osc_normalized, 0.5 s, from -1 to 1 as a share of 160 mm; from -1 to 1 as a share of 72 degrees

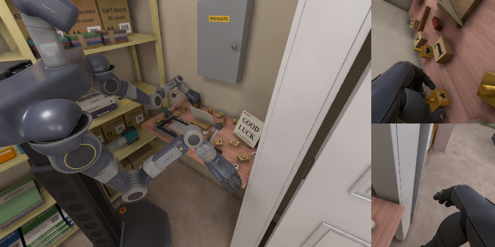R 529 -163 103, 27 25 -93, 53 -85 -7, 96, tips 15 -12 123, 21 106 124, 4 106 125, -13 107 122, -28 104 102. L 580 548 27, 30 26 -92, -66 75 0, 24, tips 15 -19 124, 15 -74 125, 6 -43 74, -10 -40 67, -21 -39 60. Base. Camera 304 -566 672, 14 80 -58, 98 -19 -4

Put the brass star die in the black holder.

[0.000, 0.000, 0.000, 0.000, 0.000, 0.000, -1.00, 0.000, 0.000, 0.000, 0.000, 0.000, 0.000, 0.000, 0.000, 0.000, 0.000, 0.000, 0.000, 0.000, 0.000, 0.000, 0.000, 0.000, 0.000, 0.000, 0.000, 0.000, 0.67, -0.002, -0.024, 0.000, -0.005, 0.040, 0.000, 0.000, 0.000, 0.000, 0.000, 0.000, 0.000, 0.000, 0.000, 0.000, 0.000, 0.000, 0.000]
